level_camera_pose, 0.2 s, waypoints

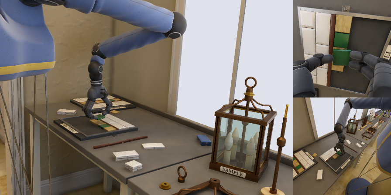R -227 490 1626, 8 99 7, -73 11 -67, 42, tips 0 -35 158, 15 29 160, -15 30 160. Base. Camera 553, 1 22 98, 100 -6 0
R443622656508599507427511433042t500500500i500500500m500500500 B500500500

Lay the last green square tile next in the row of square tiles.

R436623667510599508425512435027t500507497i500494498m500494498
